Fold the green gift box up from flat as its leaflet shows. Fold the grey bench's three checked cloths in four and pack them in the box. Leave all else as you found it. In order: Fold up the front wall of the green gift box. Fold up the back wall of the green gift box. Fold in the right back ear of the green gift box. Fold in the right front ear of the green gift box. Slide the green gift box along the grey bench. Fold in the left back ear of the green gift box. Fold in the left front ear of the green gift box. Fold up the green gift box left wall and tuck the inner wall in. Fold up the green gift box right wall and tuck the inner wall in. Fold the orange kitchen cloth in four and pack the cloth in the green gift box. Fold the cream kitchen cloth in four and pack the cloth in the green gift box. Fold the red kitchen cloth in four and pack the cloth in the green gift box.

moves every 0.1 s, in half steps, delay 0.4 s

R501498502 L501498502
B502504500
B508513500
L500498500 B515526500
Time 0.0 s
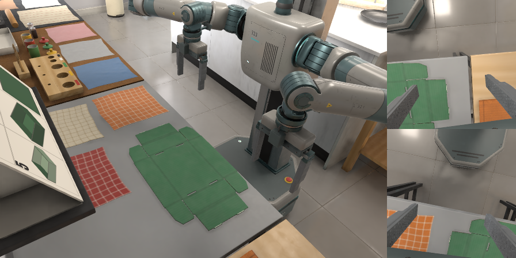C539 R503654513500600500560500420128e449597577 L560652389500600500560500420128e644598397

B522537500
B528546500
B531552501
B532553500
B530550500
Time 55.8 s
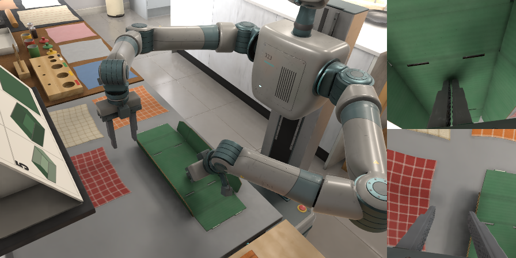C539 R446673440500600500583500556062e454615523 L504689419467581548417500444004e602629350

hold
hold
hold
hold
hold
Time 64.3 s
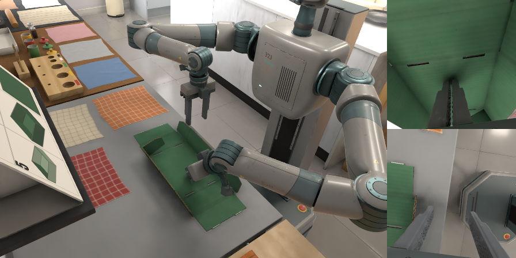C539 R510683486500600500583500555066e451621547 L504689419467581548417500444004e602629350

R470500481
R465500476
R458500470
R456500465
R457500459
R463500455
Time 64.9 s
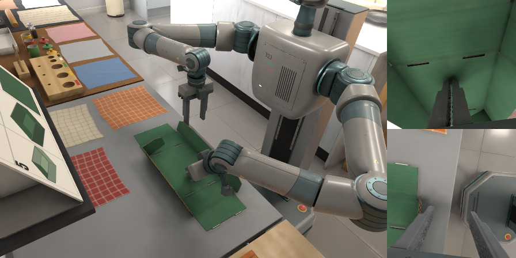C539 R507683485500600500583500555066e451621548 L504689419467581548417500444004e602629350

R472500449
R482500445
R493500442
R504500441e503492443
R517500445e507490438
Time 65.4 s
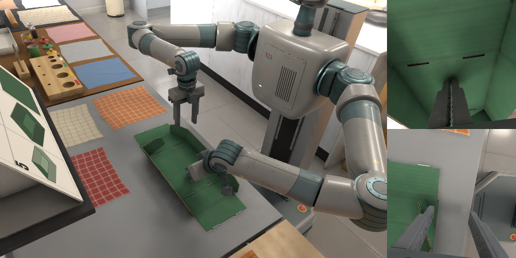C539 R499683477500600500583499555066e451622547 L504689419467581548417500444004e602629350

R528498450e509494438
R539498457
R544498462498500499476
R534500466
R519500470500500500460
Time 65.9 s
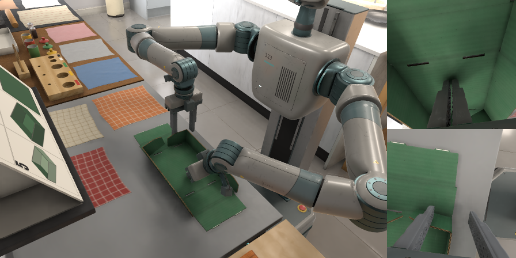C539 R498684466500600501583499555066e451621536 L504689419467581548417500444004e602629350

R506500479500500500482
R502500486
hold
hold
hold
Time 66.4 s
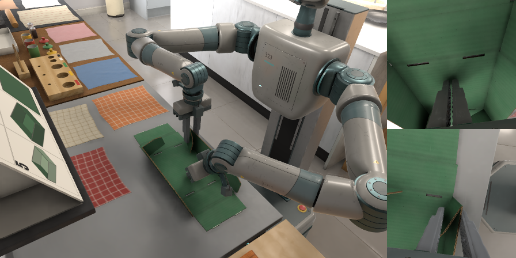C539 R505683457500600500584500555026e453621524 L504689419467581548417500444004e602629350

R500500500500500500490
hold
R500500500500500500497
hold
hold
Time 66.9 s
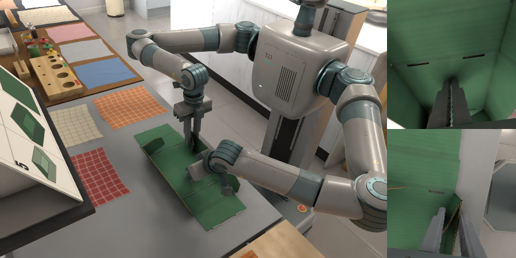C539 R505683455500600500583500555024e454621523 L504689419467581548417500444004e602629350

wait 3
R498500499500500500503
hold
hold
R499500502500500500497
hold
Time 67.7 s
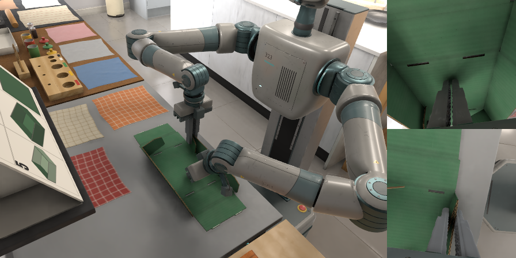C539 R505683455500600500583500555012e454621522 L504689419467581548417500444004e602629350

hold
hold
hold
hold
R495498505500500500524
R489492509500500500540
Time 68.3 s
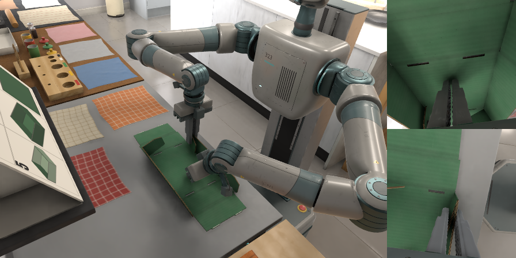C539 R505683455500600500583500555012e454621522 L504689419467581548417500444004e602629350

R484476514500500500524
R480458519500500500514
R477436523
R476428527500506500504
R474438526500518500500
R472462526501530498503
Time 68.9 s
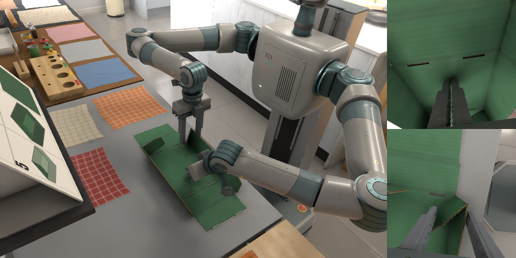C539 R503681457500600500584500555066e453620524 L504689419467581548417500444004e602629350

R468480525501538498500
R465488523500542500503
R463490521500542500500
R464492519500544500504
R464496519500544500500
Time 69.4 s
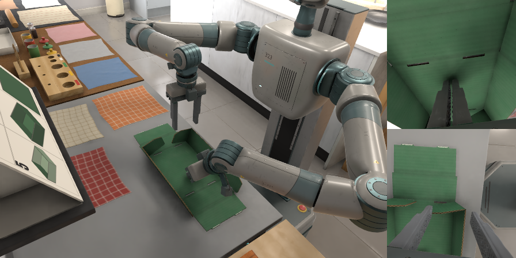C539 R498669462500600500589500545073e452612532 L504689419467581548417500444004e602629350

R464498517500542500500
R467500516500542500500
R467502516502542501503e498494529
R467504514502542501500
R467508514500542500500
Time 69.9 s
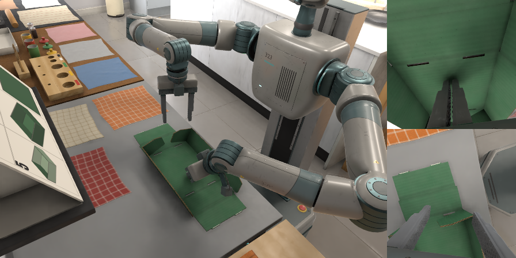C539 R490668466500600500599500515080e451611540 L504689419467581548417500444004e602629350

R467512514500542500500
R467516514500544500503
R468518512500544500500
R470520511500542500500
R470522511500542500500
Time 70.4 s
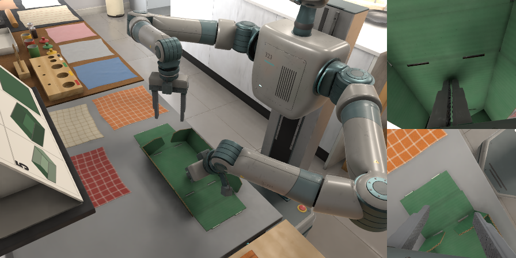C539 R483668470500600500599500484083e451610547 L504689419467581548417500444004e602629350

R470524511500542500503
R473526507500542500500
R476530506500542500500
R478532504500542500500
R479536502499542498500
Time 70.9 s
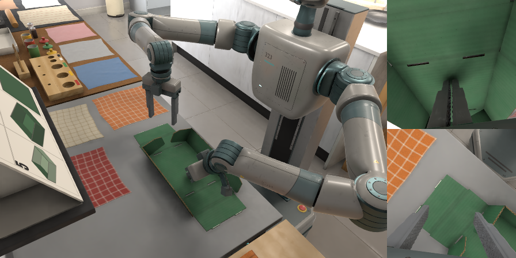C539 R477672472500600500589500454089e451613552 L504689419467581548417500444004e602629350

R482544499497540497500e500522515
R486552498495536496500e499528518
R490550497495530496500e500524516
R492542498495522496500
R496528499497514497500
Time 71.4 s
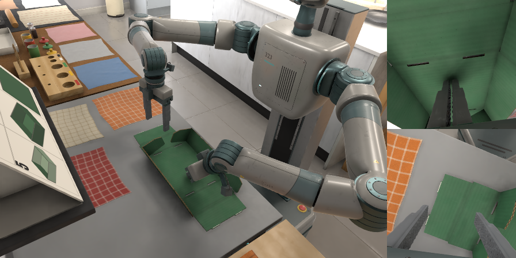C539 R472679473501600499570499428089e451617555 L504689419467581548417500444004e602628350

hold
R498504499
hold
hold
R500500500
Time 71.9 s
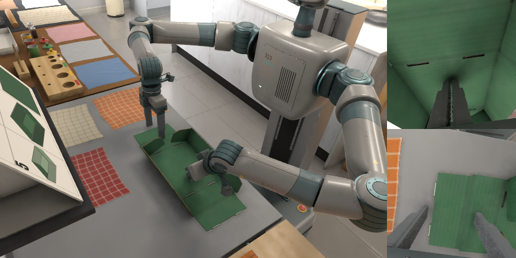C539 R470688473503600496555495417089e451621558 L504689419467581548417500444004e602629350

R500504500
R501506498
R501508498
R501508498
R502508501
R502508501
R502508501
R501506498
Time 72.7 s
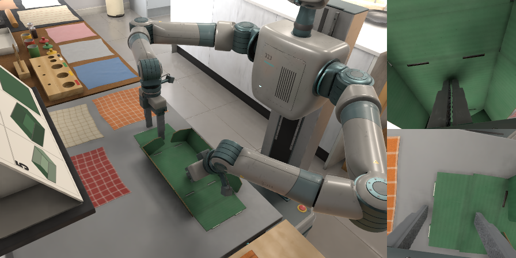C539 R470689473503600496555495417089e451622558 L504689419467581548417500444004e602629350

R501506498
R500500500
hold
hold
hold
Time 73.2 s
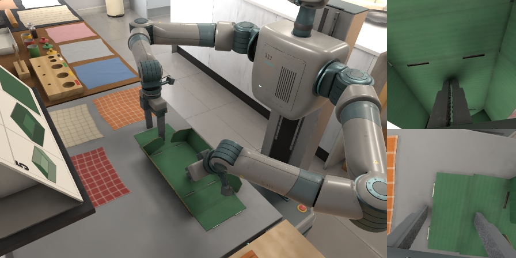C539 R470691473503600496555495417089e451623558 L504689419467581548417500444004e602629350

hold
hold
R501500498
R501500496
R502500494
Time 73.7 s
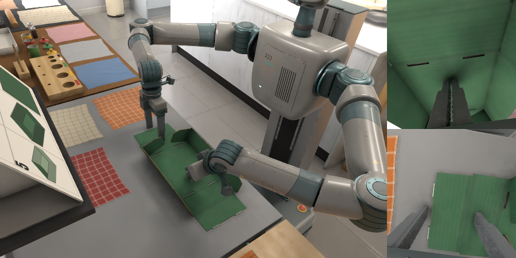C539 R470691473503600496555495417089e451623558 L504689419467581548417500444004e602629350

R502500494
R504500495
R504500495
R504500495498500499500
R502500494
R502500494
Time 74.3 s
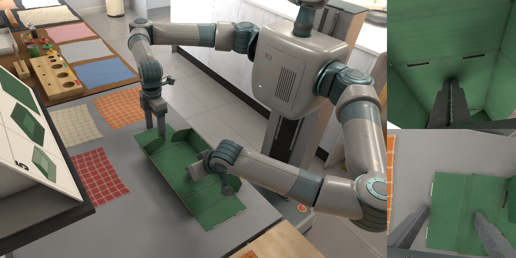C539 R470691472503600496555495417089e451623558 L504689419467581548417500444004e602629350

R504500495
R504500495
R504500495
R500500500500500500500
hold
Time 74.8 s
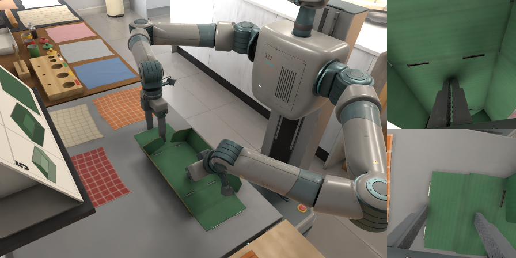C539 R471690471503600495555494417090e451623557 L504689419467581548417500444004e602629350

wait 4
R503500497498500499500
R504500495
R506500493
R506500491
R506498491
R506494491
R506490491
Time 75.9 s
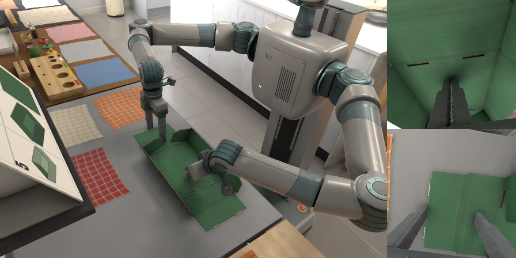C539 R471690471503600496555495417090e451623557 L504689419467581548417500444004e602629350

R506488491
R506484491
R507480489
R507476489
R509472488
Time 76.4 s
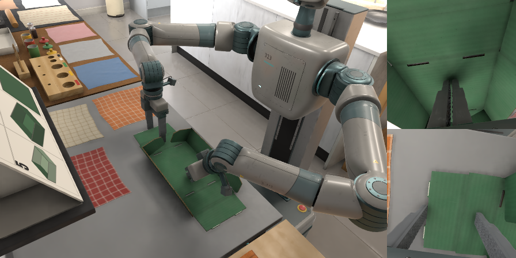C539 R471690471502600496555495417091e451623556 L504689419467581548417500444004e602629350

R510468486
R511464484
R513462483
R514460481
R514460479
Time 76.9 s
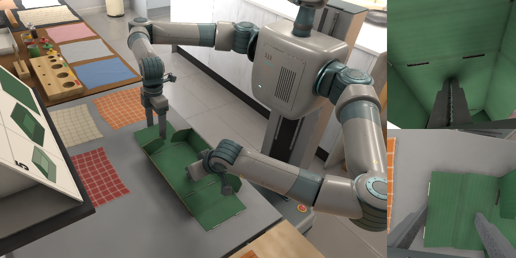C539 R471686470502600496555496417091e451621555 L504689419467581548417500444004e602629350

R515460477
R515462477
R514462479
R517466478
R517468476
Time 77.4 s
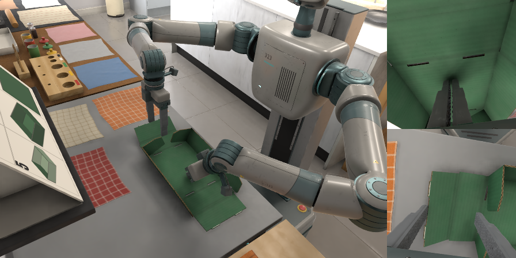C539 R473678467503600496555495417089e451617552 L504689419467581548417500444004e602629350

R517472476
R515474477
R512478478
R512482480
hold
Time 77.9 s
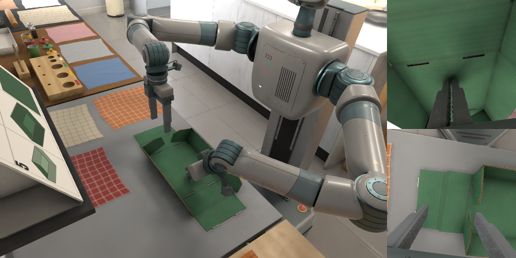C539 R477670462503600495555494417089e451613546 L504689419467581548417500444004e602629349

hold
hold
hold
L499524502
R500500500 L499520502
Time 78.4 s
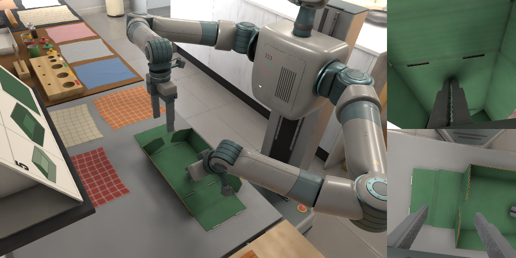C539 R480666458503600495555494417089e451610541 L504689419467581548417500444004e602629350

L499516502
hold
L499514502
hold
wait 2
B499500500
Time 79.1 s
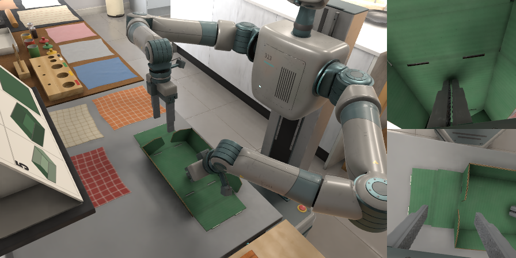C539 R480666458503600495555494417089e451610541 L504689419468581548417500444004e602629350

B498500500
B497500500
B496500500
B495501500
B494501500
B494500500
B493500500
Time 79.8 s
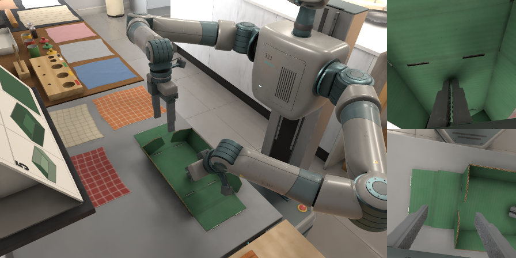C539 R480666458503600495555494417089e452610541 L504689419467582548417499444004e603629350

B492501500
B491501500
B491500500
B490500500
B490501500
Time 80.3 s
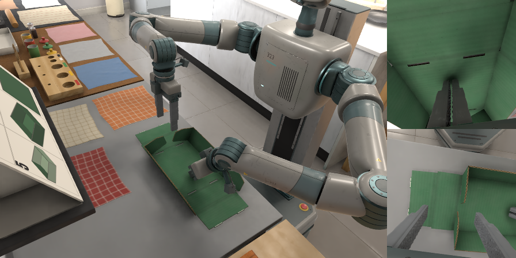C539 R483666460503600495555494417089e454610543 L507689421466581547417498444004e605628352

B489501500
B489501500
B489501500
B489501500
B489500500
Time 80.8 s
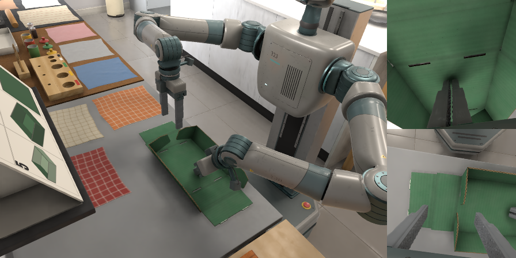C539 R487666463503600495555494417089e459610546 L511689424466581547417498444004e609628354

B489500500
B489501500
B489501500
B490501500
B490500500
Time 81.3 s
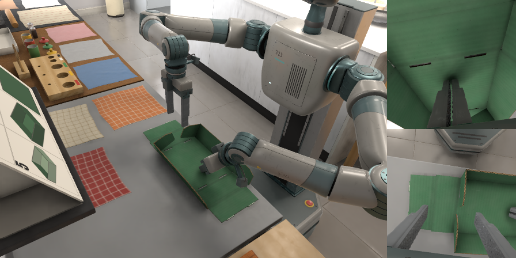C539 R492666466503600495555494417089e464610549 L516689427466581547417498444004e614629357

B491501500
B491501500
B492501500
B492500500
B493500500
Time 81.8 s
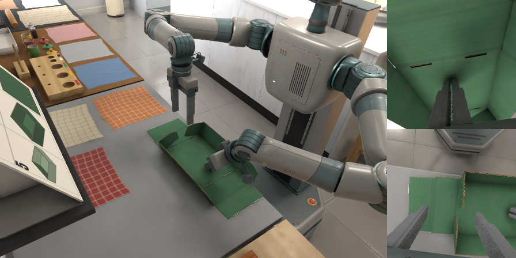C539 R497666469503600495555494417089e468610552 L520689430466581547417498444004e619629361

B494500500
B495500500
B496500500
B497500500
B498501500
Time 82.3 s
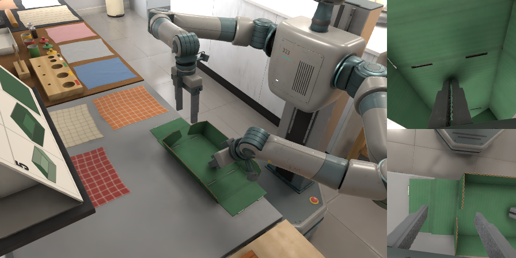C539 R500666471503600495555494417089e472610554 L524689432466581547417498444004e622629363

hold
B499500500
hold
hold
hold
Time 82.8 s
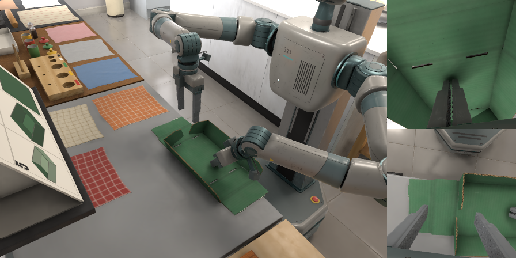C539 R501666472503600495555494417089e473610556 L525689433466581547417498444004e624629364

hold
R499498498498494499500 L500490500500500500504
R497498497496486501497 L501478498500500500506
R495498495492476500500 L499464496498500499500
R494498492490470499500 L502454492497498497506
R494498490487464501500 L508450488493498494500
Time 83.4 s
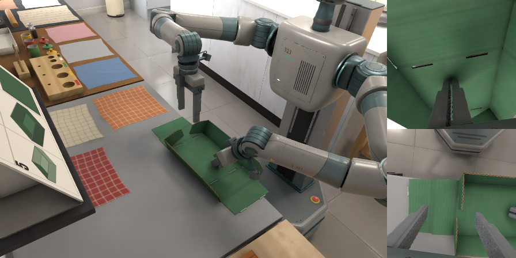C539 R502666472503600495555494417089e474610556 L526689434466581547417499444005e624629364

R492498490487460501495 L511446482491496494506
R493498488487458501500 L517444476490496491500
R493498488487458501497 L521444470488496491506e504450499
R495498488485460500500 L523450469489496489500e502452501
R496498491485460500500 L522458467489496489505e499458502
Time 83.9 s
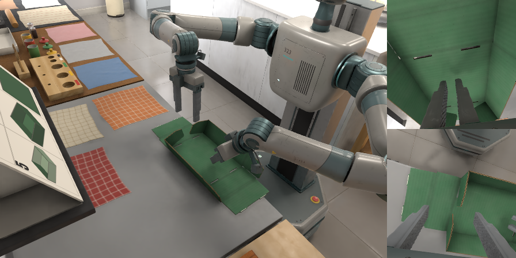C539 R500666471505599490570489430081e473612558 L526681432467583545418499443022e624625364

R496498491485458500500 L517468467487498488500e493462504
R498498491487458501495 L513476466485498488506
R499498489487458501500 L504482462483498487500
R501498490487458501497 L498486456481500486506
R502498492485460500500 L487488449481500486500
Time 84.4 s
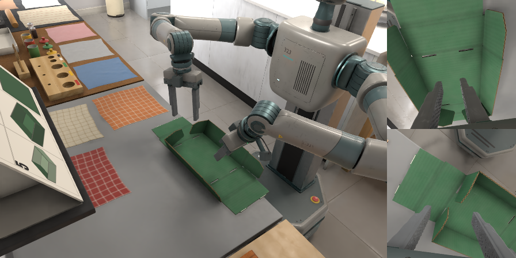C539 R499665468509598482588483456078e473615561 L530671425472589537420500440033e625615364

R504498493485460500500 L480488445481500486506
R504498493483460502500 L473488441481500486500
R505498491481462503496 L471490440481500486505
R505500489478464504500 L469494440479500486500
R507502489476464504500e501522519 L469494440479500486504e443474528
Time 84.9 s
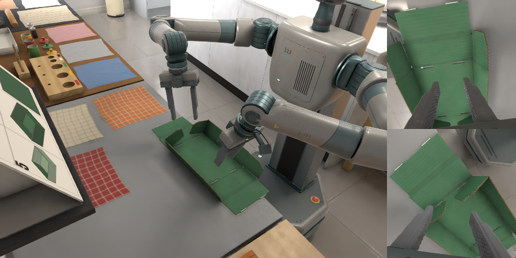C539 R498665466516596477597481487070e473619563 L529667416481595526420500440051e621608365

R509504488476464504500 L467496445481500486500e445478528
R510506486476464504497 L469498448484500489500e447484527
R512508485476464506500 L466502449488500492500
R513510483476464506500 L465508447489500495504
R515512481476464506500 L462514448491500495500
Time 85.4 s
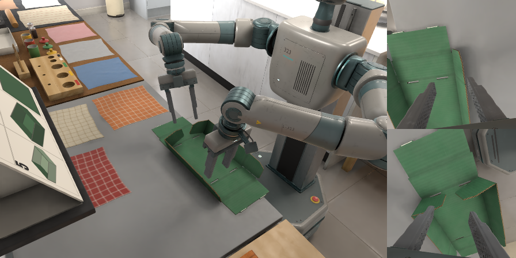C539 R499666463521592468597483517066e473623566 L523666403491599512420500440060e611603370

R515514481476464504497 L463520453493500496500
R516516479476466504500 L466524458493500496500
R518520480479468502500 L471528463493500496500
R521532475485478502500 L479532471
R527548470 L486534482496500499500
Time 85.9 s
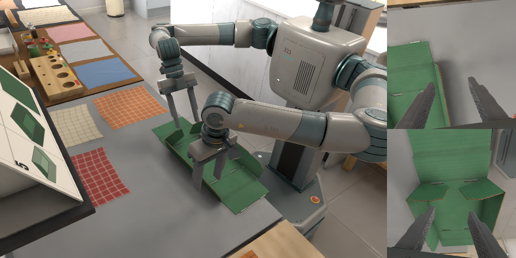C539 R502668460528587459589492545060e473629569 L515668392498600504420501440064e602601375

R530564465 L493540488e486516506
R531570463 L498542493e489522503
R528566466 L499540496e489518503
R524554473 L501534498e491522502
R517534484 L500520500
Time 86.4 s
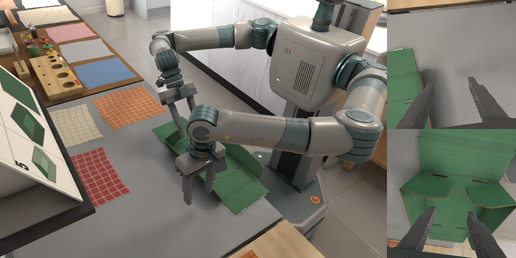C539 R505675455535582455580500560060e474637568 L509674385500600501420501440064e595605378

hold
hold
hold
hold
hold
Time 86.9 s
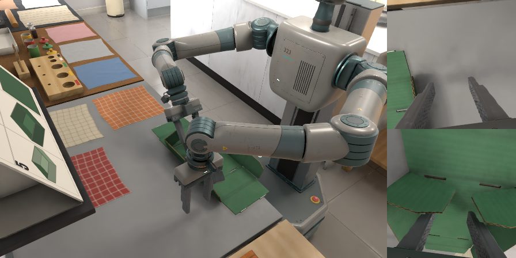C539 R510687448535582455580500560060e476644562 L509682384500600500420500440064e594608378

hold
hold
R504498501
L502498499
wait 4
R502508501
R502518501
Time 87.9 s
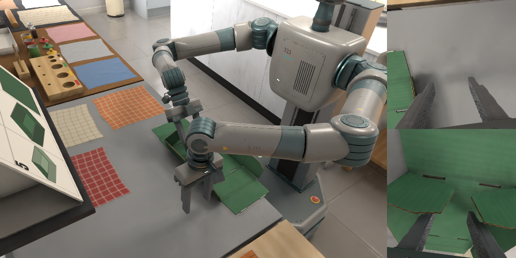C539 R511687448535582454580500560060e476645562 L509682384500600500420500440064e594608378

R502526501
R502526501
R501528502
R501526502
R501524502502500501500
R501522502 L500500500
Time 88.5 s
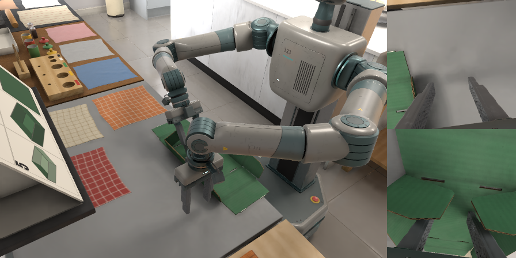C539 R511689448535582454580500560060e476646562 L509682384500600500420500440064e594608378

hold
R501520502
hold
hold
L509502506
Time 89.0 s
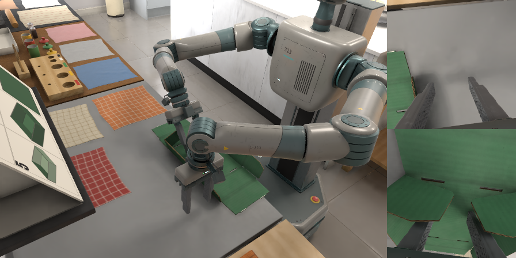C539 R511689448535581453580500560060e476647563 L509682384500600500420500440064e594609378

L517504513
L529506522498498499500
L536506527
L542504534
L544502537
L542500543501500498503
L539500548501500498503
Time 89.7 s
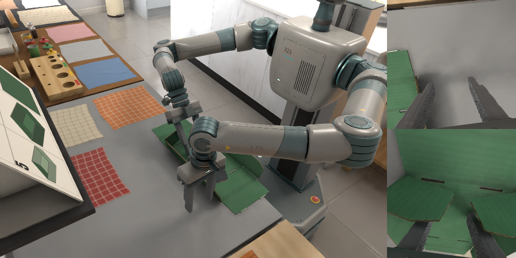C539 R511689448535581453580500560060e476647563 L511683386500600500420500440064e596609377

L529500552e509492496
L520500557
R501518502 L506498560
L496498561
R501520502 L482498557
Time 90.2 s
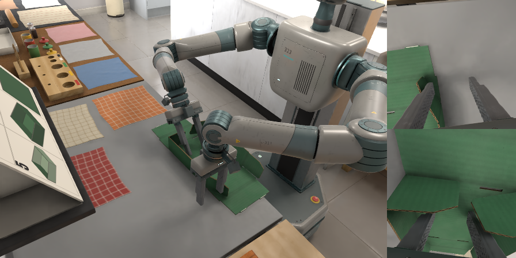C539 R511689448535581453580500560060e476647563 L520683394500600499420500440067e602608374

L471498552
L459500545502500501500
L454500539502500501476
L462500533e459498528
L478500529500500500460e471496521
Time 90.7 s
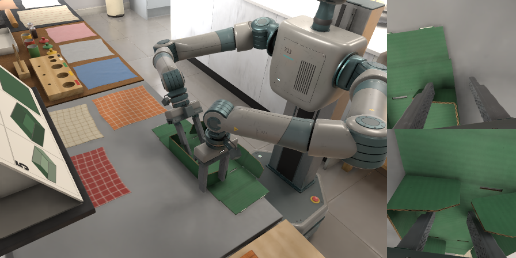C539 R511689448535581453580500560060e476647563 L521683406500600499420500439067e599607375

L490500520
L496498515
hold
hold
hold
